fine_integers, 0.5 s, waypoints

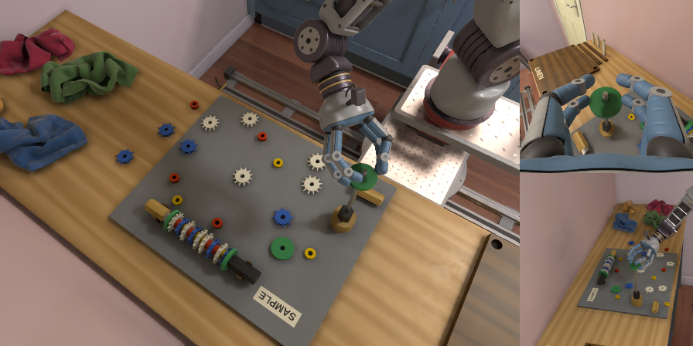R 724 -93 275, 54 73 -42, 81 -59 1, 29, tips 18 -23 145, 18 22 145, -18 31 147, -18 -34 147. Base. Camera 1074 -55 853, -37 -30 -88, -57 82 -4
72414,-9253,27512,-20533,-10474,-13183,2924,1842,-2327,14548,1842,2197,14512,-1842,3094,14678,-1842,-3426,14676,0,0,0

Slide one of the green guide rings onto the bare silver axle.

72558,-9159,16742,-20549,-10465,-13171,2900,1842,-2304,14541,1842,2154,14543,-1842,2300,14558,-1842,-2655,14548,3,0,-1
